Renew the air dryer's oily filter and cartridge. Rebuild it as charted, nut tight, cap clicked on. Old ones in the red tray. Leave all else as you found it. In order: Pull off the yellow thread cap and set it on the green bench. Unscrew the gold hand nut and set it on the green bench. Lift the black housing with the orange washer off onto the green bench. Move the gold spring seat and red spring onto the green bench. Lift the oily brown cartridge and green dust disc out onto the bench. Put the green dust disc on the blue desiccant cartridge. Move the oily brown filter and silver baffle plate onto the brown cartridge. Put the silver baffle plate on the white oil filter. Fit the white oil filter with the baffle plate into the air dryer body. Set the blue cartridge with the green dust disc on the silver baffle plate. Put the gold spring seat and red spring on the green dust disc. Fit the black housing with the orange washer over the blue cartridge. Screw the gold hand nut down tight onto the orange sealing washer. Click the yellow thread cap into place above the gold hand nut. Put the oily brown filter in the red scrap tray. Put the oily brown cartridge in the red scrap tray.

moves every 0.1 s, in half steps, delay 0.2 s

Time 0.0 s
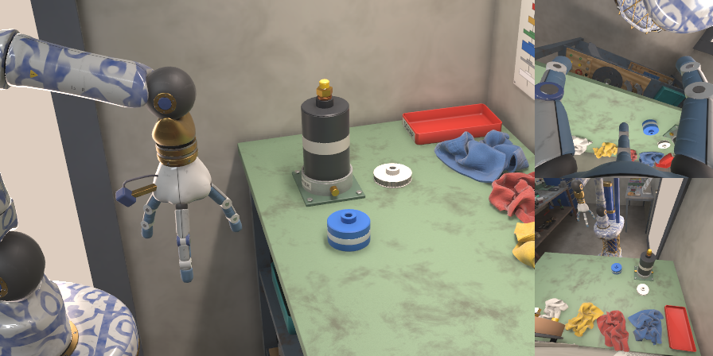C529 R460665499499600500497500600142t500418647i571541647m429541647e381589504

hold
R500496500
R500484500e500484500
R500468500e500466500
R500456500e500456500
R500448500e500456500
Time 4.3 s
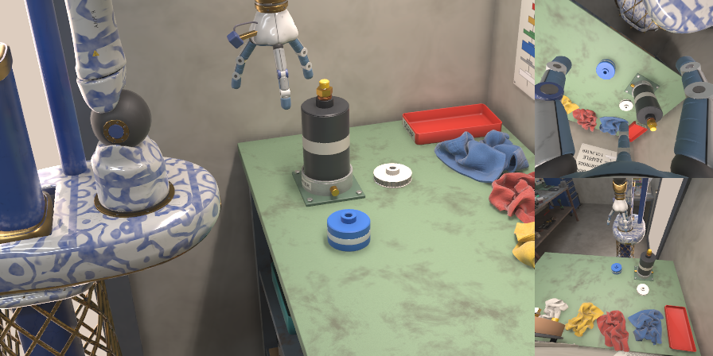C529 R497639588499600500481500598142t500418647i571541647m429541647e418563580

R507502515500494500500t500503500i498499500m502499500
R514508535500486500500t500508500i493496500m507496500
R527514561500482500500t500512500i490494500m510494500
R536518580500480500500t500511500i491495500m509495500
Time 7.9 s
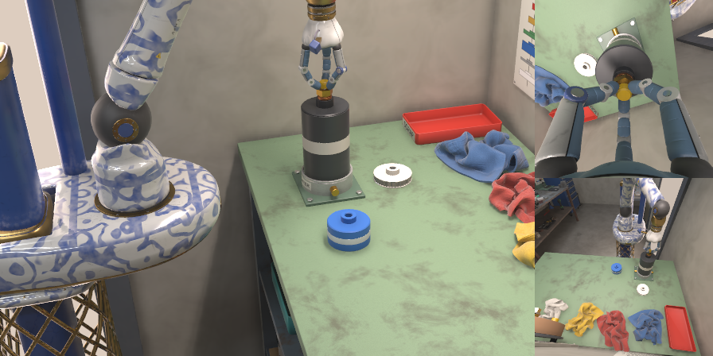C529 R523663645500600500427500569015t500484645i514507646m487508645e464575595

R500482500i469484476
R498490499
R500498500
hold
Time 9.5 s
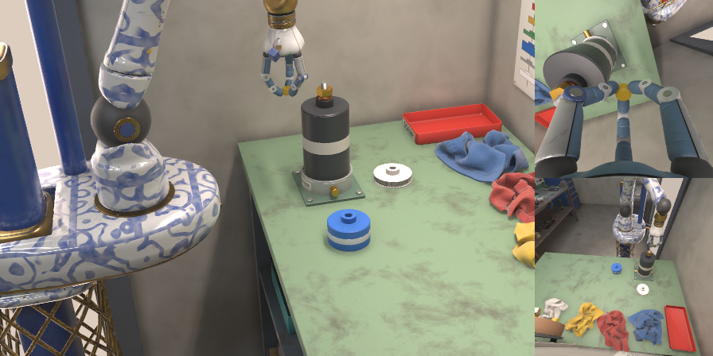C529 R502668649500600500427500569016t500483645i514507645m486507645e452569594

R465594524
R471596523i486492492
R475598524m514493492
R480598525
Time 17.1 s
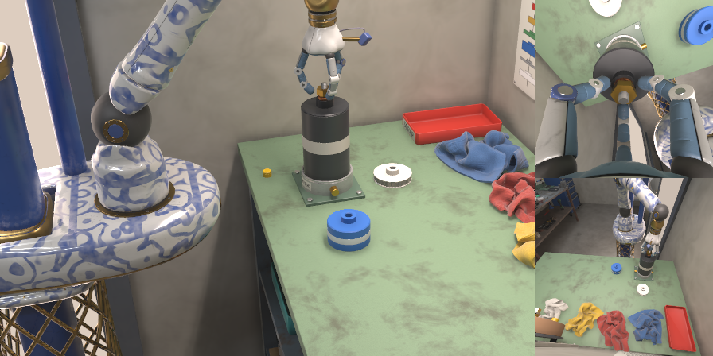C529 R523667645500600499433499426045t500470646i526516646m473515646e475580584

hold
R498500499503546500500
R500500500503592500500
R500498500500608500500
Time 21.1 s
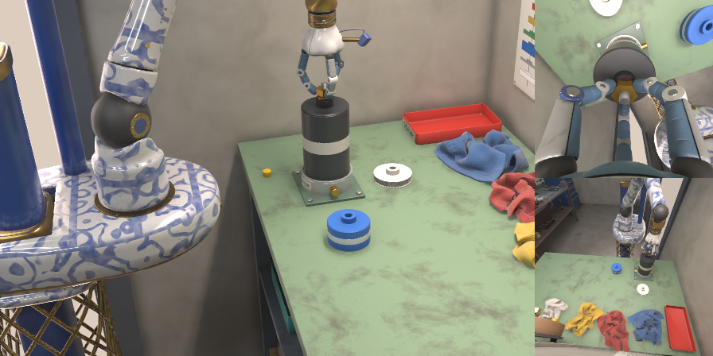C529 R523667645500600500432500426027t500479646i519511646m481511646e455576611

R500498500500398500500i487491493m513493494
R500498500500396500500t500511495i485490492m515492492
R500498500501396498500t500513494i483489491m517491491
R500498500501396498500i483488490m518490490
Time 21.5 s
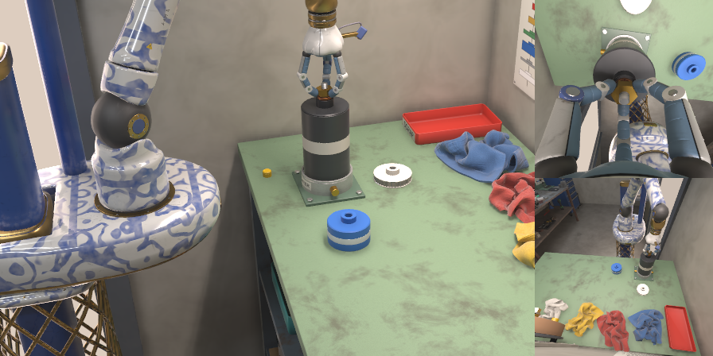C529 R523667645500600500488499401027t500479646i518511646m481510646e456575609

R500498500500396500500
R500498500498394499500
R500498500498394499500
R500498500500396500500
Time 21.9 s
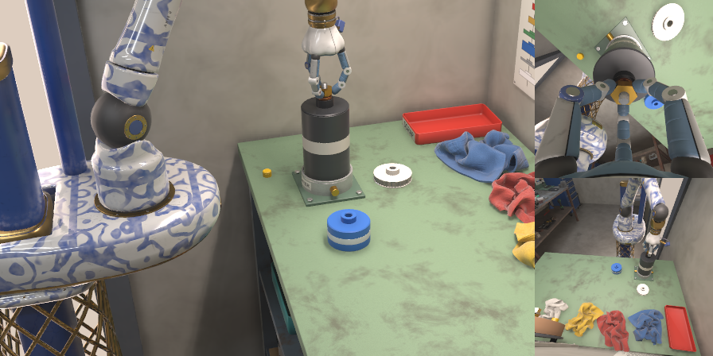C529 R522667645500600500561500421026t500479646i518511646m481510646e458575606

R500498500500396500500
R500498500500396500500
R500498500500396500500
R500498500500396500500
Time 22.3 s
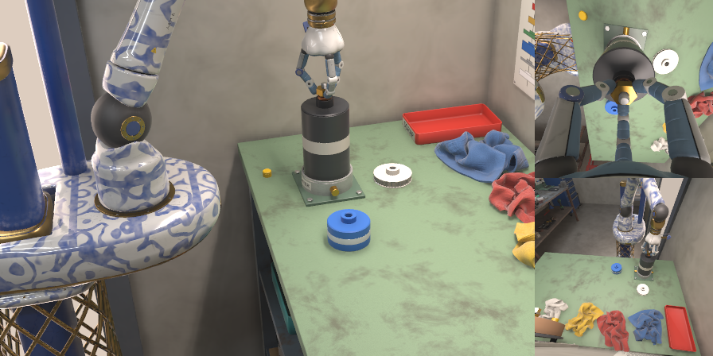C529 R522667645500600500598500478026t500479646i518511646m481510646e460575603

R500498500500396500500
R500498500498394499500
R500498500498394499500
R500498500500396500500t500514493i483488490m518492491
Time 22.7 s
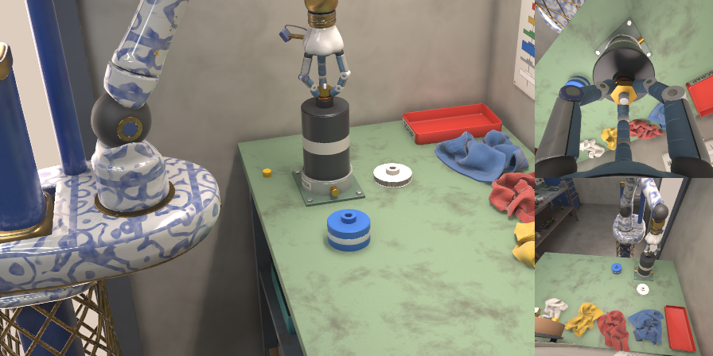C529 R522667645500600500579500561026t500479646i518511646m481510646e462575600

R500498500500396500500
R500498500500396500500
R500498500500396500500
R500498500500396500500
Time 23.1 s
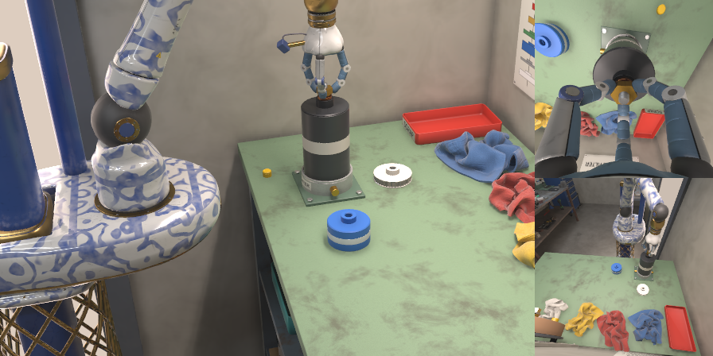C529 R522667645500600500512500599026t500479646i518511646m481510646e464575597

R500500500501396498500
R500500500501396498500
R500498500498394499500
R500498500498394499500
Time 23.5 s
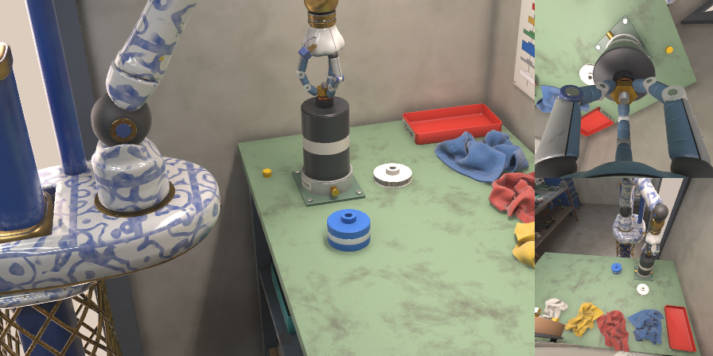C529 R523667645500600500447500585026t500479645i519510646m482510645e466576593

R500500500500396500500
R500500500500396500500e519510477
R500500500500396500500
R500500500500396500500t500510496i487491493m513493494
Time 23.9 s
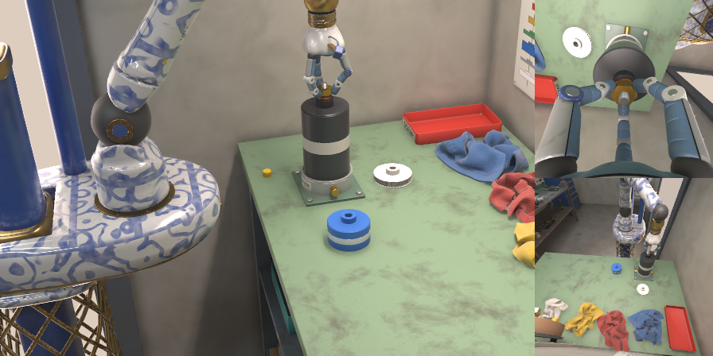C529 R523667645500600500402500522026t500479645i519510646m482510645e469577590

R500500500500396500500t500504499i495497498m505497498
R500500500501402498500t500499500i501500500m499500500
R500500500501438498500t500499500i501500500m499501500
Rt500498500i502500500m499501500
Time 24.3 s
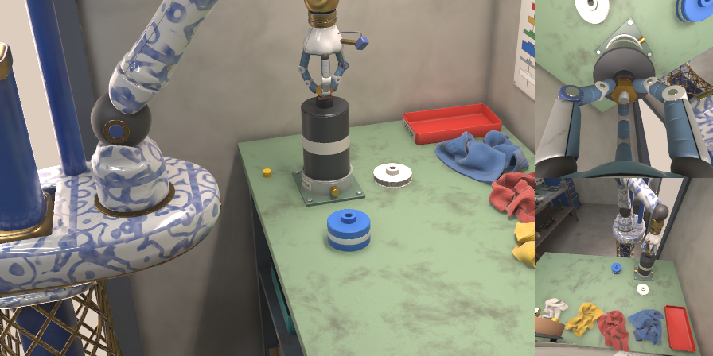C529 R523667645500600500415499447027t500479646i519511646m481510646e474579585

Rt500498500i502500500m499502500
Rt500494500i505502500m495504500
Rt500494500i506503500m495504500
R500500500500532500500t500495500
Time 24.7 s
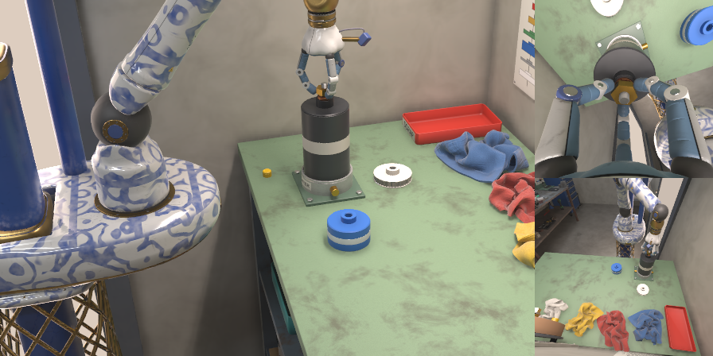C529 R523667645500600500433500426032t500476646i521512646m479511646e475580584

R500500500499578502500t500497500m497502500
R498498499499604502500
R500498500500610500500
R500500500500610500500
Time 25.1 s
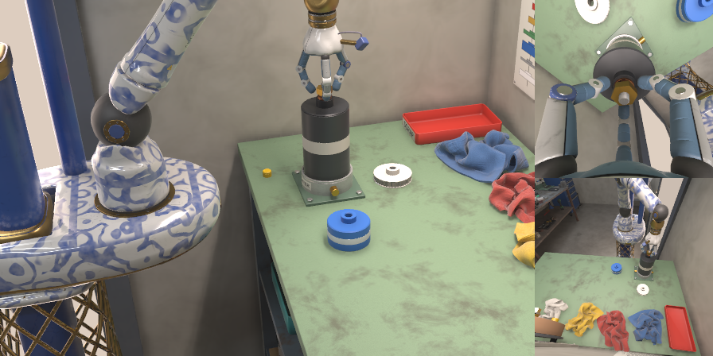C529 R523667645500600500410500456045t500470646i527515646m474515646e473579585

R500500500500610500500m500500501
R500498500500610500500
R500498500500610500500
R500500500502610501500t500500501
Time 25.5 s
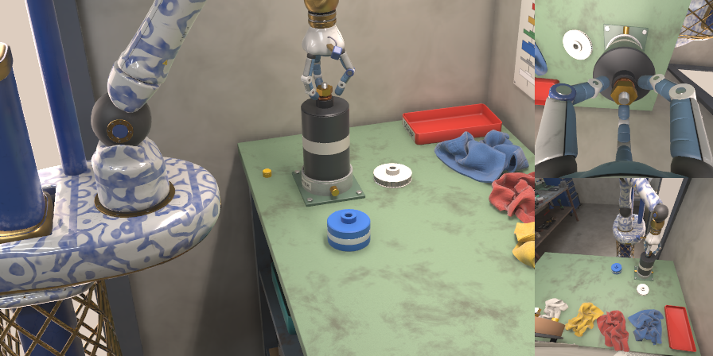C529 R523667645500600500407500536046t500469646i527515646m473516646e470577590

R500500500502610501500
R500498500500610500500
R500498500500610500500
R500500500500612500500
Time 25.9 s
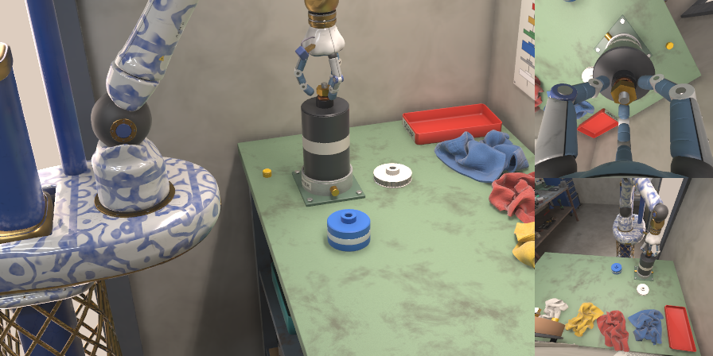C529 R523667645500600500464500593046t500469647i527515646m473516647e466576593

R500500500500612500500
R500500500502610501500
R500500500502610501500
R498500499500610500500
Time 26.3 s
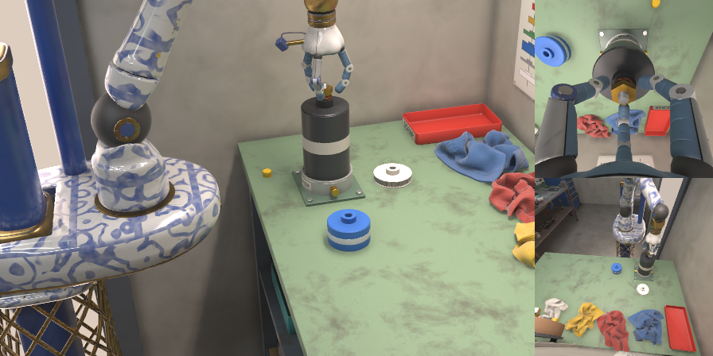C529 R523667645500600500545500589046t500469647i527515646m473516647e464575597

R500498500500610500500
R500498500502610501500
R500500500502610501500
R500500500500610500500
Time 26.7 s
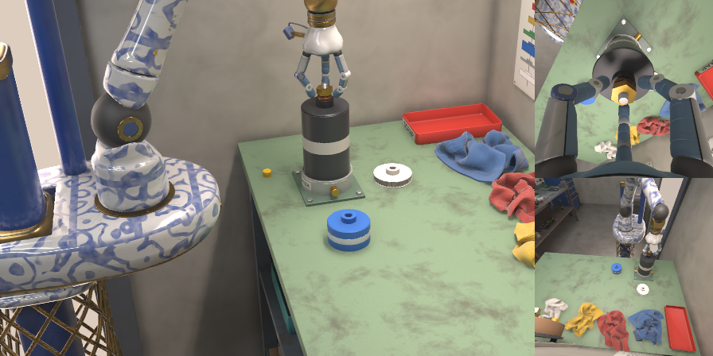C529 R523667645500600500596500527046t500469647i527515646m473516647e461575600

R500500500500610500500
R500500500500610500500
R498500499502610501500
R498500499502610501500
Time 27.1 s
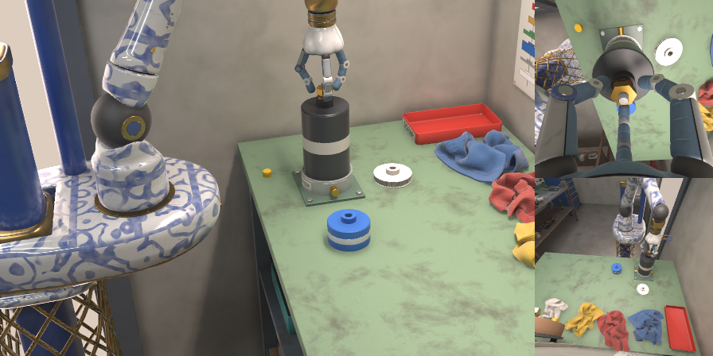C529 R523667645500600500585500448046t500469647i527515646m473516647e459575603

R500500500500610500500
R500500500500610500500
R500500500500610500500
R500498500500610500500
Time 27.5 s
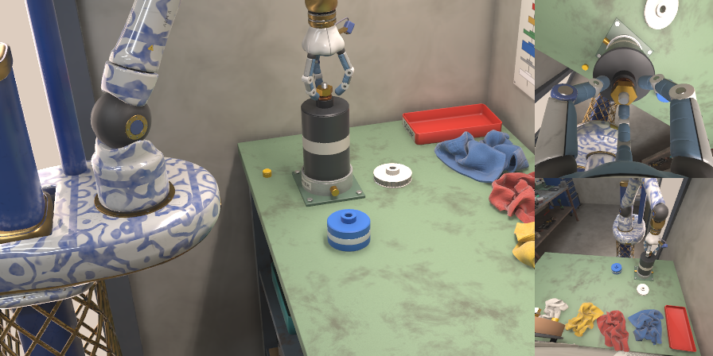C529 R523667645500600500519500402046t500469647i527515646m473516647e457575607

R500498500500610500500t500502500m502499500
R500498500500582500500t500508500i495498501m506496500
R500498500500542500500t500512500i490495501m511493500
R500498500500516500500t500506499i490495500
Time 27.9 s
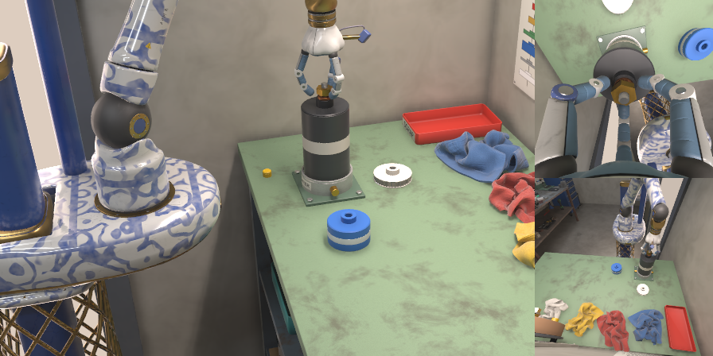C529 R523667645500600500442500418044t500470647i527515646m474515647e455575610

Rt500506499i495497499m506497499
Rt500503499i497498499
Rt500510496i490494495m511494494
R500500500500498500500t500515494i482490491m518489490
R500500500500468500500t500518492i478488488m522487487
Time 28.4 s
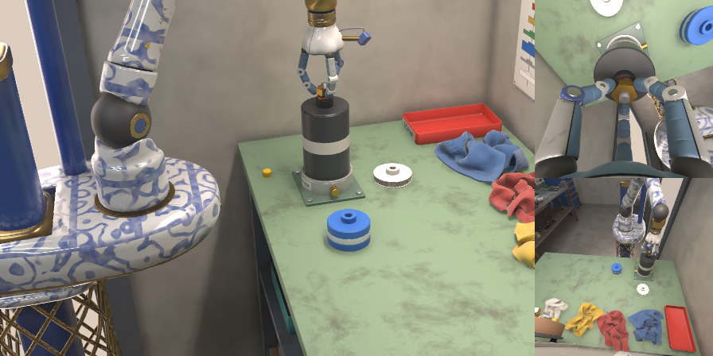C529 R523667645500600500433500426029t500478647i520512647m481511648e455575611

R498498499500426500500
R500498497500402500500
R500498497500396500500
R501498498498396499500
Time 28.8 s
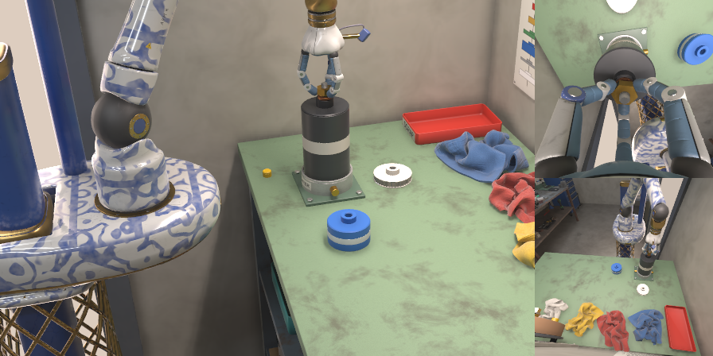C529 R523667645500600500463500407026t500480647i519511647m482511647e455575610

R500498500498396499500
R501498498500396500500
R501498498500396500500
R501498498500396500500
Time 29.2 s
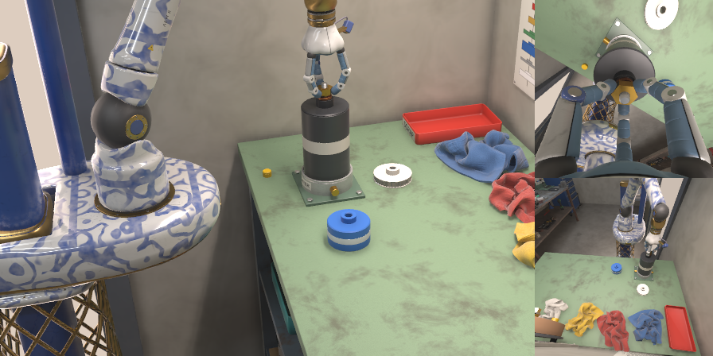C529 R522667645500600499539499408026t500480647i519512647m481511647e457575607

R501498498500394500500
R501498498500394500500
R503498500501396498500
R502498501501396498500
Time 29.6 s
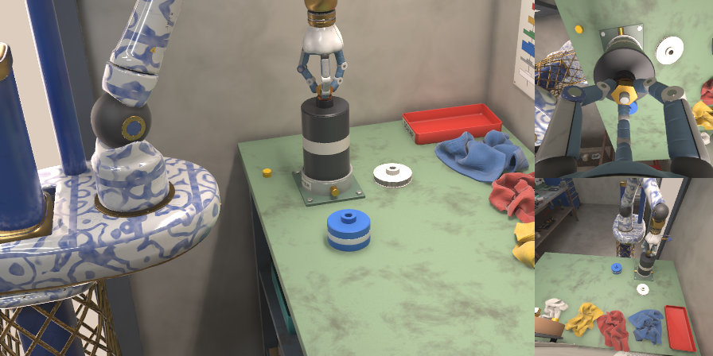C529 R522667645500600500593500463026t500480647i519511647m481510647e459575603

R502498501498396499500i481487489
R502500501498396499500
R502500501500396500500
R502498501500396500500
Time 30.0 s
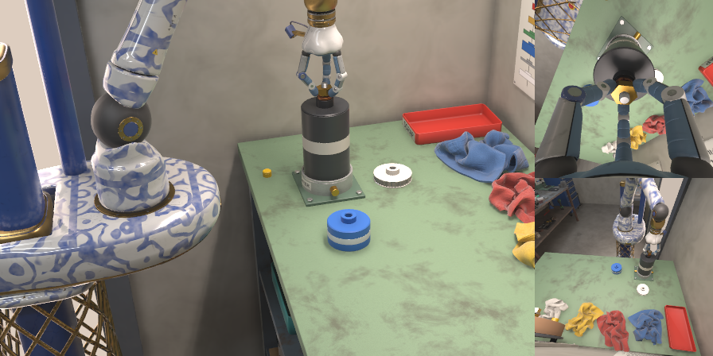C529 R522667645500600499592500539026t500480647i519511647m481510647e461575601

R502498501500394500500
R502500501501394498500
R499500502501396498500
R499500502498396499500
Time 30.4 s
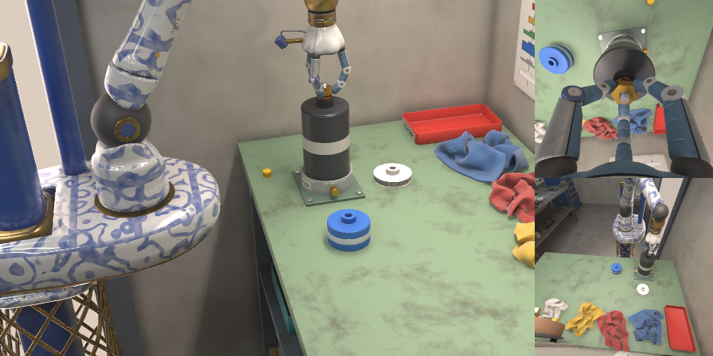C529 R523667645500600500546500589026t500480647i519511647m482511647e463575598

R499500502498396499500
R499500502500396500500
R500500500500396500500
R500500500500394500500
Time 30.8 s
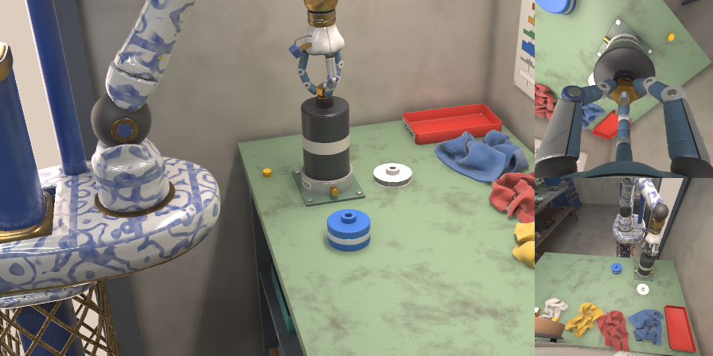C529 R523667645500600500461500592026t500480647i519511647m482510647e465575594

R499500502500394500500
R500500500500396500500
R498500499500396500500
R498500499500396500500
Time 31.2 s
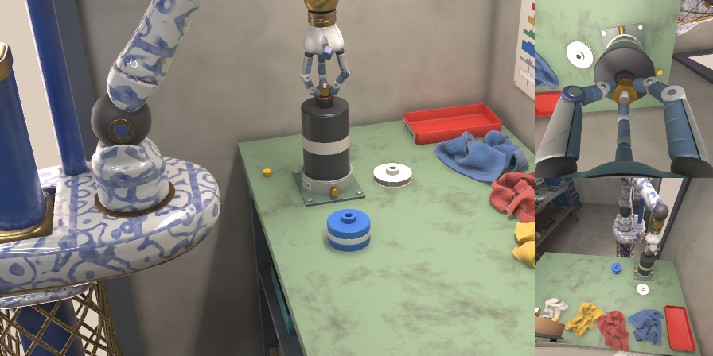C529 R523667645500600500411500546026t500480647i519511647m482511647e468577591

R498500499500396500500t500516493i482489490m519488490
R498500499500396500500t500507497i491495496m509495496e522512476
R498500499500396500500t500499500i500500501m500501500
R500500500500426500500t500499500i501500500m499501500
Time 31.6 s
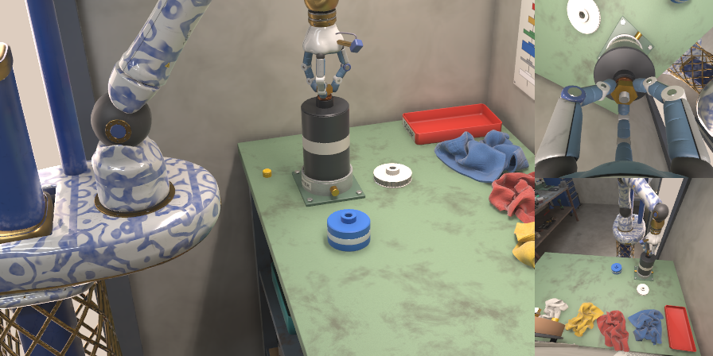C529 R523667645500600500408500460026t500479647i519511647m482510647e471578587

R500500500500470500500t500499500i502501500m499501500
R500502500500494500500t500498499i502501499m499501499
Rt500496499i503501499m498502499
Rt500491500i507504500m493505500
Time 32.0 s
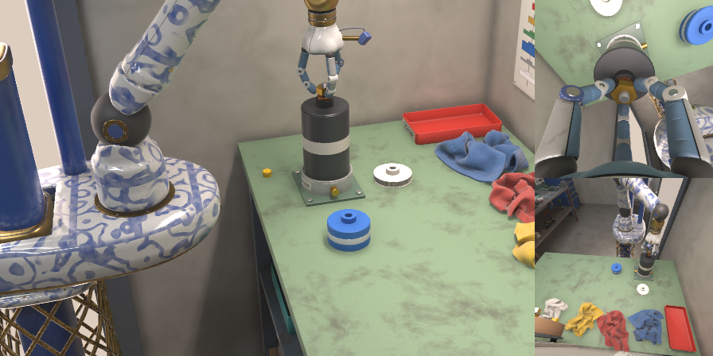C529 R523667645500600500433500426031t500477647i521512647m479511647e475580584

R500498500500522500500t500493500i505503500m494504500
R500498500500564500500
R500500500500598500500
R498500499500610500500
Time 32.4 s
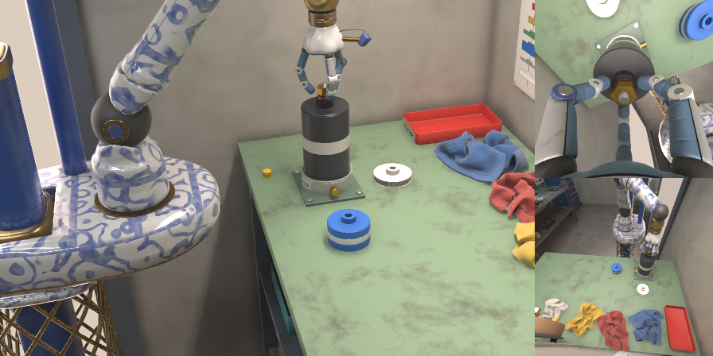C529 R523667645500600500429500430043t500470647i526515647m475515647e474580584

R498500499500610500500
R500498500500610500500
R500498500502610501500
R500498500502610501500
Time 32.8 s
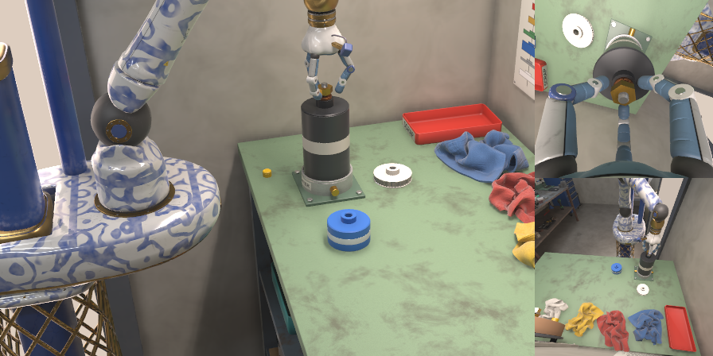C529 R522667645500600500401500510046t500469646i526515647m473516647e470578588

R500500500500610500500
R502500501500610500500
R500500500500610500500
R500500500500610500500
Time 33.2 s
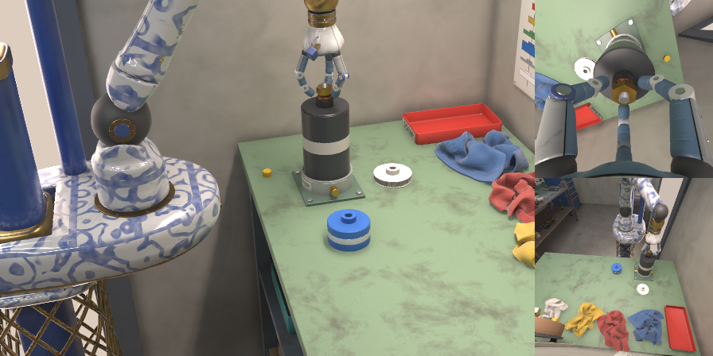C529 R523667645500600500440500580046t500469646i526515647m473516647e467576592

R499500502502610501500
R500498500502610501500
R500498497500610500500
R500500500500610500500
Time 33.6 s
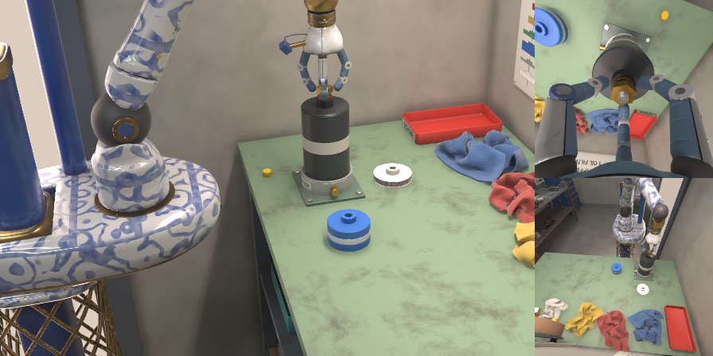C529 R523667645500600500509500600046t500469646i526515647m473516647e464575596

R499500502502610501500
R500500500502610501500
R500500500502610501500
R500500500500610500500
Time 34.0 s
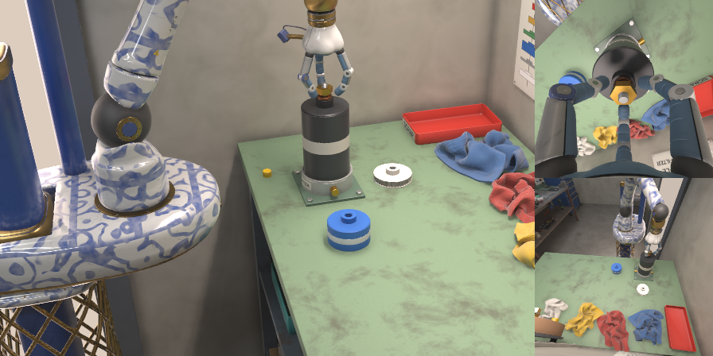C529 R523667645500600500585500552046t500469646i526515647m473516647e462575599

R500500500500610500500
R500498500502610501500
R500498500502610501500
R500500500500612500500
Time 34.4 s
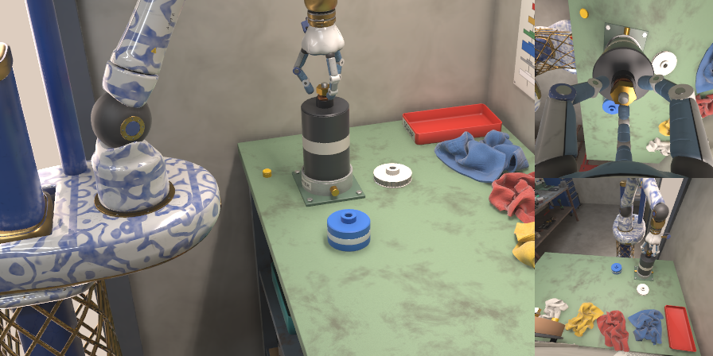C529 R523667645500600500598500482046t500469646i526515647m473516647e460575602

R498500499500612500500
R498500499502610501500
R500500500502610501500
R500500500499610502500
